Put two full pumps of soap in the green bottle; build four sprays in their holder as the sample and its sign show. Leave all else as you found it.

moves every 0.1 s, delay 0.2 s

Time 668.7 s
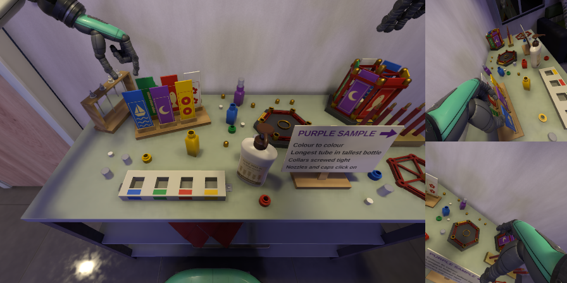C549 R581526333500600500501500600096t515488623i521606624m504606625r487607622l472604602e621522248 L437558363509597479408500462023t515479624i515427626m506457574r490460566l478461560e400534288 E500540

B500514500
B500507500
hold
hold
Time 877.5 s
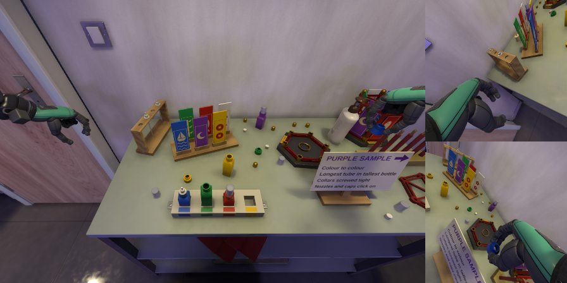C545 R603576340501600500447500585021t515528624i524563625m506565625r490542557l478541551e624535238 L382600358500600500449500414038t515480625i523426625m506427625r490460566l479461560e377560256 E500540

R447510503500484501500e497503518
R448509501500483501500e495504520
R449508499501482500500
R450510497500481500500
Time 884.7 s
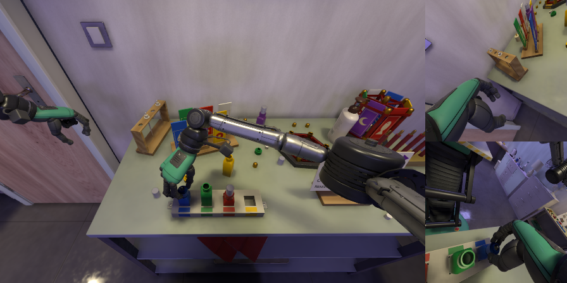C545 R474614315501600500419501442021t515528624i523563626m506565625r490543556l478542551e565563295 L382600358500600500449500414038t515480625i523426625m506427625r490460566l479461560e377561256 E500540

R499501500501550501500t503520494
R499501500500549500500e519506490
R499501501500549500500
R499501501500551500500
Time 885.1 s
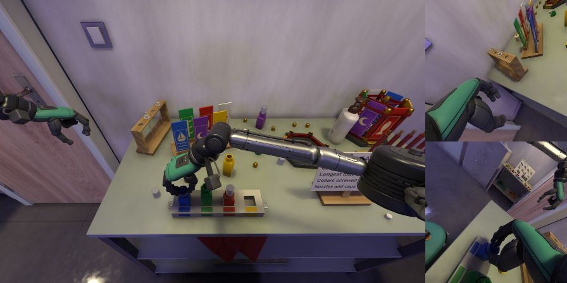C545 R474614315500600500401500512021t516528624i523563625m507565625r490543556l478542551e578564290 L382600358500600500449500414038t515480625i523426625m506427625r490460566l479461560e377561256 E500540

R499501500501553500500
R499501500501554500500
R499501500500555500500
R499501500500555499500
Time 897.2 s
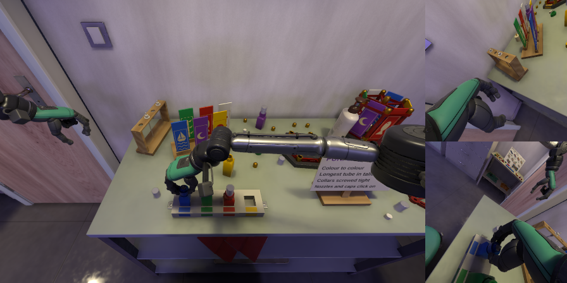C545 R474616315501600500404501526021t515528624i524563625m507566626r490540559l479540554e579554294 L382600358500600500449500414038t515480625i523426625m506427625r490460566l479461560e377561256 E500540

R499500501501550501500
R499500501501541501500r500501498l500501498
R499500501501528500500
R500500501501520500500
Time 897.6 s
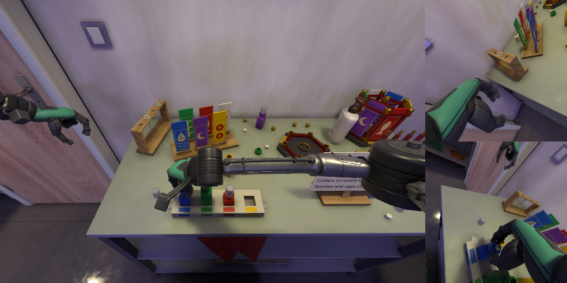C545 R474616315500600500439500580021t515528624i523563625m507566626r490541557l479541552e575563292 L382600358500600500449500414038t515480625i523426625m506427625r490460566l479461560e377561256 E500540

R500500500501518500500r499502499
R500500500500518499500
R499500500500519499500
R500501501500531500500t501516496i499493498m499489496e472510501
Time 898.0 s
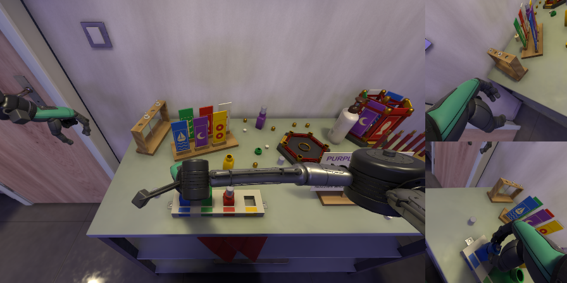C545 R474616316500600500464500593021t515528624i523563625m507566626r490543556l478542551e569567292 L382600358500600500449500414038t515480625i523426625m506427625r490460566l479461560e377561256 E500540

R500501500501544500500t501513497i499495499m499491497
R500500500501543500500t501515496i499494498m500490496
R500501499500534499500t502517495i499493498m500489495
R500501500500520499500t502516496m500489496
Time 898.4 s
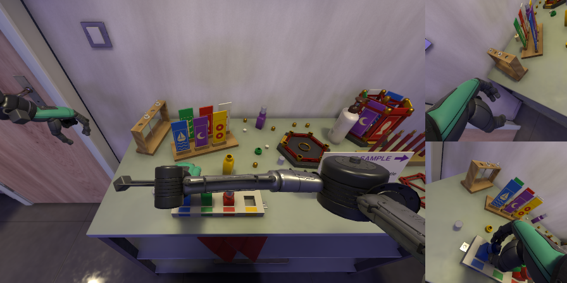C545 R474616316500600500510500599021t514528624i524563625m506566626r490543556l478542551e559571292 L382600358500600500449500414038t515480625i523426625m506427625r490460566l479461560e377561256 E500540

R500500500t502514496i499495498m499490496
hold
R501500500t502513497i499495499
Rt501511497i499496499m500493497
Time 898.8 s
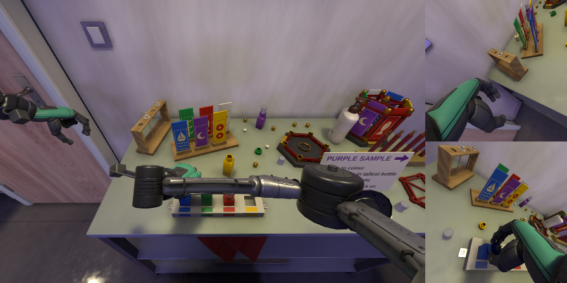C545 R474616316500600500534500594021t515528624i524563625m506565626r490543556l478542551e550574290 L382600358500600500449500414038t515480625i523426625m506427625r490460566l479461560e377561256 E500540

R501500500500499500500t500504499i500498500m500497499
R501500500500497500500t500499500i500500499m500501500e503496503
R501500500500496500500t500499500i500501500
R500500500500495500500t500499500i500502500m500502500
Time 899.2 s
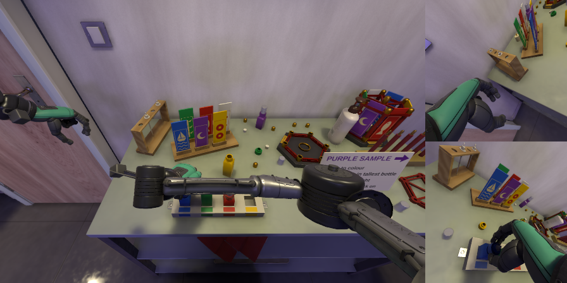C545 R474616316500600500532500595023t515526624i524563625m506566626r490543556l478542551e551574291 L382600358500600500449500414038t515480625i523426625m506427625r490460566l479461560e377560256 E500540

R500500500500485500500t500498500i500503500m500502500
R500500501500472500500t500495500i500506500m500506500r500499501l500500501
R500499501500459500500i500506500r500498504l500499504e538483505
R500499500500451500500i500505500l500499503
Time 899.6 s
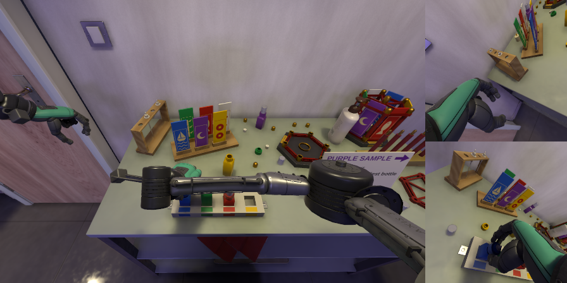C545 R474616316501600500516500599027t515525624i524566625m506568626r490543556l478542551e554573291 L382600358500600500449500414038t515480625i523426625m506427625r490460566l479461560e377560256 E500540

R501499500500447500500t500499500m500501499r500499507l501498505
R501500500499446500500t500501500r500499505l501500503e540476499
R500499500499445501500t500501500r500500504l500500503
R499499501499446501500r500500502l500500502e519469504
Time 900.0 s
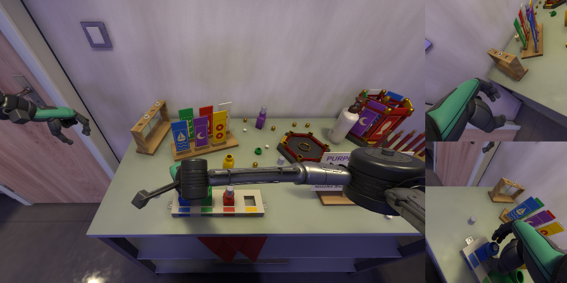C545 R474616316502600501439501579036t515521624i524571625m506572625r490541563l478540556e574563293 L382600358500600500449500414038t515480625i523426625m506427625r490460566l479461560e377561256 E500540

R499499501499450501500r500500502
R500498502499456501500
R500498501499458501500l501500501
R499499500499457501500r500500501
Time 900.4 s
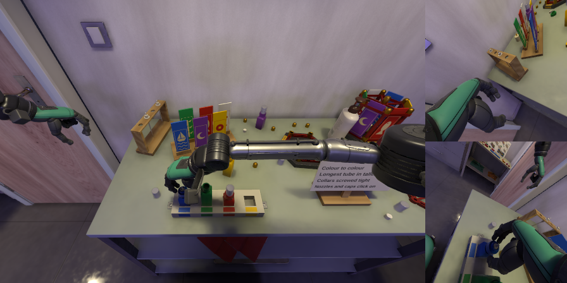C545 R474616316502600501402501519035t515522624i524571625m506573625r490540565l478540558e578552294 L382600358500600500449500414038t515480625i523426625m506427625r490460566l479461560e377561256 E500540

R499499499499456500500
R499500499499453500500l500499501
R499499499499449500500e460505508
R499499499500447500500
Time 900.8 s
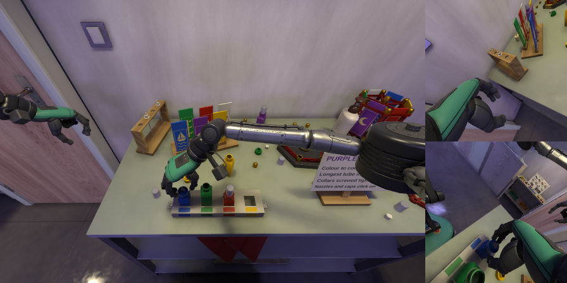C545 R474616316501600501411501455035t515522624i524571625m506573625r490540566l479539559e569555297 L382600358500600500449500414038t515480625i523426625m506427625r490460566l479461560e377561256 E500540

R499499499500447500500
R500500498500454500500
R500500499500464500500e462493501
R500500500500478499500
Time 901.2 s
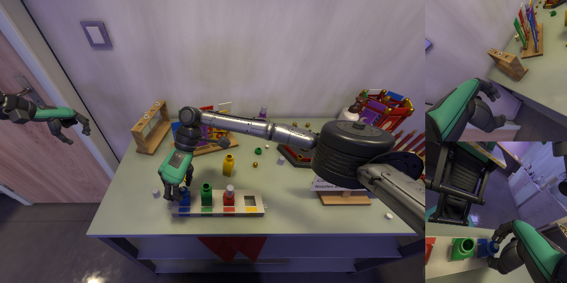C545 R474616316500600500464500407035t515522624i524571625m506573625r490540566l478539560e550555299 L382600358500600500449500414038t515480625i523426625m506427625r490460566l479461560e377560256 E500540

hold
R501500500
hold
hold
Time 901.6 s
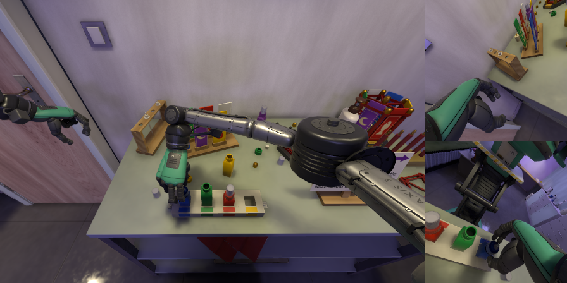C545 R474616316500600500483500401035t515522624i524571625m506573625r490540566l478539560e543554299 L382600358500600500449500414038t515480625i523426625m506427625r490460566l479461560e377561256 E500540

hold
R501500499t500504500i500497500m501496500
R503500499i500496500
R502500499500501500500t500504500m500496500
R501500500500503500500t500503500i500496500m500496500
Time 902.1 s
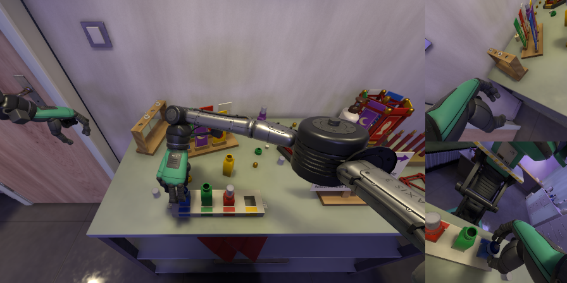C545 R474616316500600500483501402030t515524624i524569625m507570625r490540566l478539560e544554299 L382600358500600500449500414038t515480625i523426625m506427625r490460566l479461560e377561256 E500540

R500500500500504500500t500503500i500496500m500496500
R500500500500506501500t500503500m500495500
R500500500500516501500t500499500i500496500m500501500
R501500500500529500500i500498500
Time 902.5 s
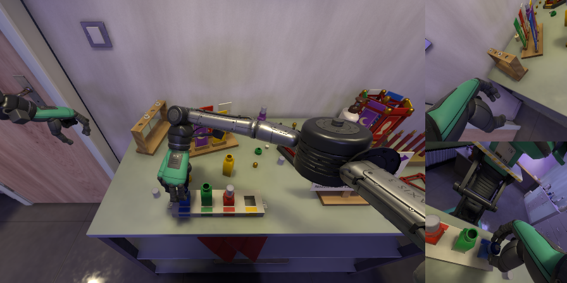C545 R474616316500600500477500403024t515526624i524565625m507567625r490540566l478539560e546554299 L382600358500600500449500414038t515480625i523426625m506427625r490460566l479461560e377561256 E500540

R501500501500541500500t501510498i499497499m500495498r500500499l501500499e542503498
R501500501500549500500t502520494i498493497m499489496r500500497l501500497
R500500500501553500500t503527491i498489496m499485495
R500500501501553501500t502523492m499485494r500500497e543492492
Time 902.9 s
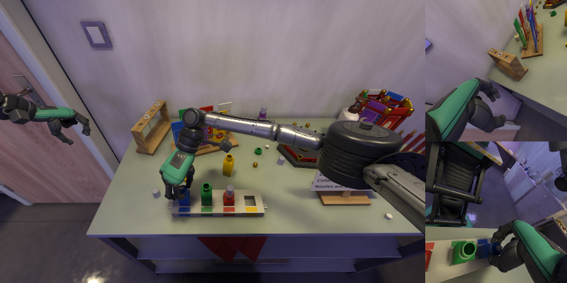C545 R474616316501600500436501423022t515528624i524563625m507567625r490540566l479539559e557555299 L382600358500600500449500414038t515480625i523426625m506427625r490460566l479461560e377560256 E500540

R500499502501548501500m500484494r500500497l501501497
R500500502500542501500
R500500502501540501500r500500497e516494496
R500500502501540500500r500500497l500500498
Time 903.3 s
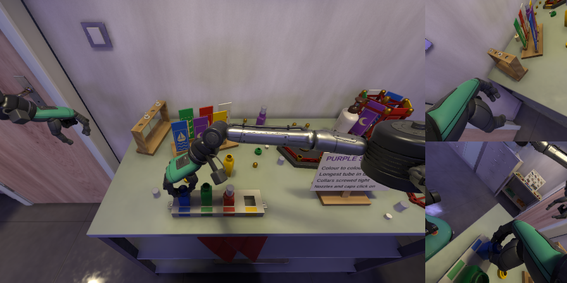C545 R474616315501600500401501486019t516531624i524562624m507567625r490540562l479539555e574553296 L382600358500600500449500414038t515480625i523426625m506427625r490460566l479461560e377561257 E500540

R500500503501540500500
R500500503501534501500r500501497l500500498
R500500503501526501500
R500500503500520500500
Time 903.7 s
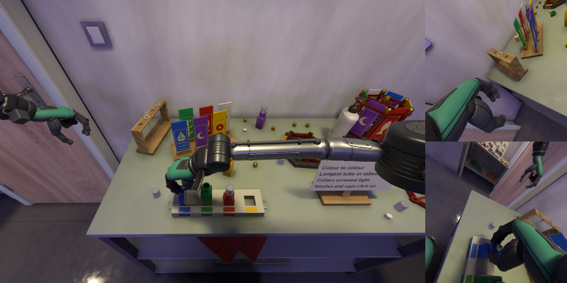C545 R474616315500600500411500546019t516530624i524562624m507567625r490540559l479540553e579553294 L382599358500600500449500414038t515480625i523426625m506427625r490460566l479461560e377560256 E500540

R500500503500518500500t500523492r500501499l500501499
R501499502501518500500
R501500502501518500500
R500500502500526499500r499501499l500501499
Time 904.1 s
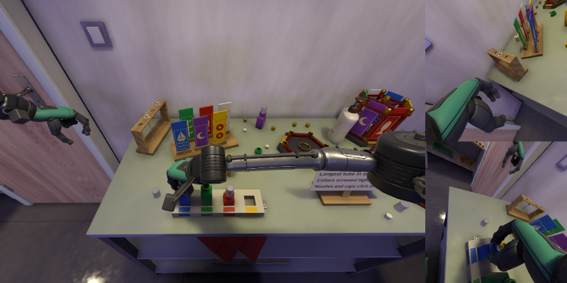C545 R474616315499600500427500569019t516530624i524562624m507566625r490542557l479541551e577558293 L382599358500600500449500414038t515480625i523426625m506427625r490460566l479461560e377560256 E500540

R500500502500539499500e473514503
R500501502500544500500
R500500501501539500500
R500500500501531499500t501521493i499493498m498486494r500501499
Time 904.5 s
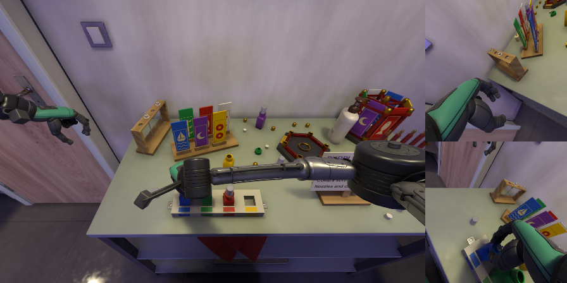C545 R474616316499600500469500595019t515530624i524561624m507566625r490542556l478542551e568564294 L382600358500600500449500414038t515480625i523426625m506427625r490460566l479461560e377561256 E500540

R501501500500525499500t501518494i499494498m498487494e476508500
R501500500500522500500t501515495i499495498m499488495
R501500500500521499500t501516495
R501500500500516499500t501519494i499493498m500487495
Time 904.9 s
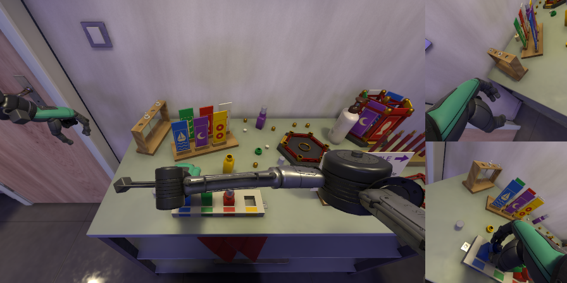C545 R474616316499600500509500600019t515530624i524562624m506567626r490543556l478542550e558569293 L382600358500600500449500414038t515480625i523426625m506427625r490460566l479461560e377561256 E500540

Rt501517495i499494499
R501500500501502500500t500515495i499495499m499488495
Rt501518494i498494498m499487494
Rt501521493i498493497m499486494
